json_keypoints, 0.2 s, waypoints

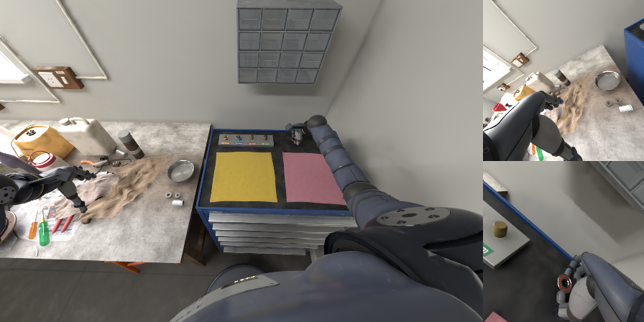R 606 -496 961, 0 0 -100, 96 -29 0, 18, tips 17 24 106, 17 68 108, 6 44 65, -10 41 58, -22 41 52. L 503 335 1125, 0 0 -100, -100 0 0, 96, tips 15 12 123, 21 -106 124, 4 -106 125, -13 -107 122, -28 -104 102. Base. Head -20 52. Camera 121 -26 1577, 58 -21 -79, -34 -94 0
{"right": {"points": [606.0, -495.9, 1081.2, 587.7, -490.8, 961.2, 623.7, -501.7, 961.2], "thumb": [17.0, 23.5, 106.4], "index": [17.0, 68.2, 108.3], "middle": [6.3, 44.2, 65.4], "ring": [-10.0, 41.1, 58.1], "little": [-21.5, 41.2, 52.3]}, "left": {"points": [503.5, 335.5, 1245.3, 445.4, 335.5, 1125.4, 561.4, 335.5, 1125.3], "thumb": [15.0, 12.0, 123.1], "index": [21.1, -105.7, 124.2], "middle": [3.9, -106.2, 125.3], "ring": [-12.6, -106.9, 121.5], "little": [-28.2, -104.4, 102.2]}, "base": [0.0, 0.0, 0.000], "head": [-0.349, 0.906]}

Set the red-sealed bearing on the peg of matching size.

{"right": {"points": [610.2, -486.9, 1106.0, 599.6, -484.0, 986.0, 620.9, -490.5, 986.0], "thumb": [16.5, 24.9, 105.3], "index": [17.2, 63.3, 106.8], "middle": [6.3, 44.6, 63.9], "ring": [-10.1, 41.3, 58.0], "little": [-21.1, 41.5, 51.9]}, "left": {"points": [503.2, 335.9, 1245.5, 445.1, 335.9, 1125.5, 561.1, 335.9, 1125.5]}}
